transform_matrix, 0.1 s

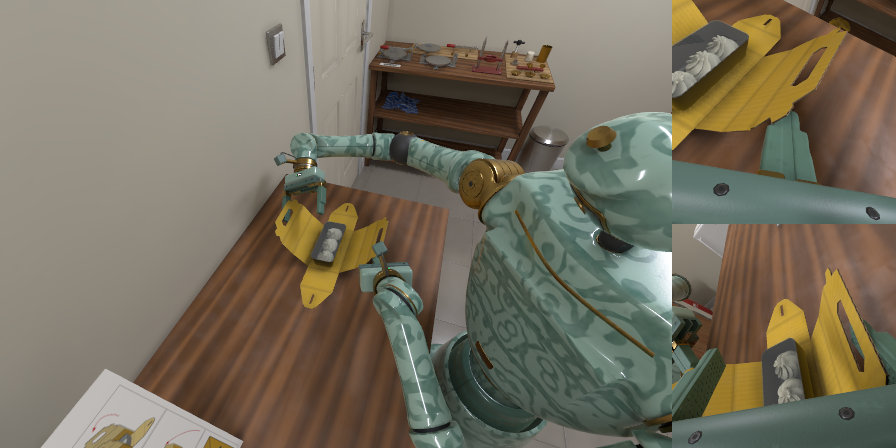R 482 -431 122, 25 87 -43, 74 -45 -49, 110. L 328 -258 86, -16 -85 -50, -98 19 0, 0. Base. Camera 539 160 712, -17 -66 -73, -97 25 -1
right matrix: 0.622 0.742 0.249 0.482 0.194 -0.454 0.869 -0.431 0.758 -0.493 -0.427 0.122; gripper: 0.110
left matrix: -0.096 -0.982 -0.160 0.328 -0.492 0.187 -0.851 -0.258 0.865 -0.003 -0.501 0.086; gripper: 0.000
base: 0.000 0.000 0.000

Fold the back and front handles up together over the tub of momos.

right matrix: 0.621 0.743 0.247 0.465 0.193 -0.451 0.871 -0.421 0.759 -0.494 -0.424 0.136
left matrix: -0.096 -0.983 -0.158 0.343 -0.491 0.185 -0.851 -0.268 0.866 -0.004 -0.500 0.098
